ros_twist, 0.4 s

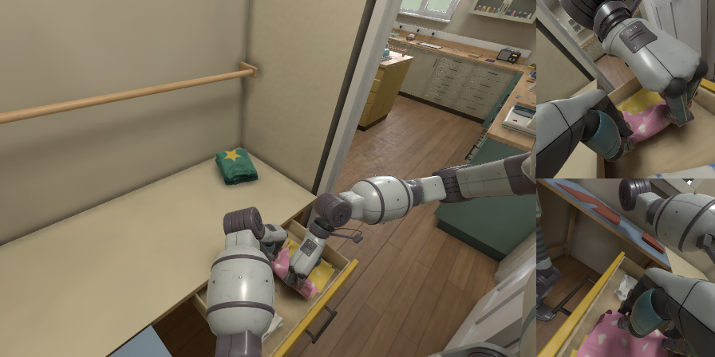R 382 -45 788, 0 1 -100, 4 100 1, 0, tips 22 45 154, 31 64 155, 6 64 155. L 505 -49 786, 0 0 -100, 4 100 0, 0, tips 23 -43 153, 30 -63 155, 7 -65 154. Base. Camera 226 414 1526, 46 -64 -61, -75 -65 12

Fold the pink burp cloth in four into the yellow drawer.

right_twist: {linear: {x: 0.003, y: 0.058, z: -0.051}, angular: {x: 0.00, y: 0.00, z: 0.00}}
right_gripper: {position: 0.000}
right_thumb: {thumb_x: 0.000, thumb_y: 0.000, thumb_z: 0.000}
right_index: {index_x: 0.000, index_y: 0.000, index_z: 0.000}
right_middle: {middle_x: 0.000, middle_y: 0.000, middle_z: 0.000}
left_twist: {linear: {x: 0.003, y: 0.061, z: -0.046}, angular: {x: 0.00, y: 0.00, z: 0.00}}
left_gripper: {position: 0.000}
left_thumb: {thumb_x: 0.000, thumb_y: 0.000, thumb_z: 0.000}
left_index: {index_x: 0.000, index_y: 0.000, index_z: 0.000}
left_middle: {middle_x: 0.000, middle_y: 0.000, middle_z: 0.000}
cmd_vel: {linear: {x: 0.000, y: 0.000}, angular: {z: 0.000}}
